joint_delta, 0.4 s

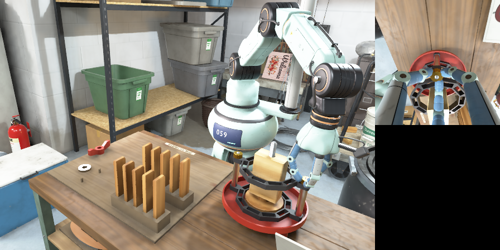R joints -43 48 62 -5 68 79, 473 426 167, 0 -4 -100, 83 -56 3, 17, tips 0 -19 146, 14 8 145, -11 10 145. Torso joints 320. Base. Camera 1121 528 549, -74 -54 -39, -60 80 4

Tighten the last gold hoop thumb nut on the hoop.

R499498500499501453507t500496500i503502500m497501500 B500500500
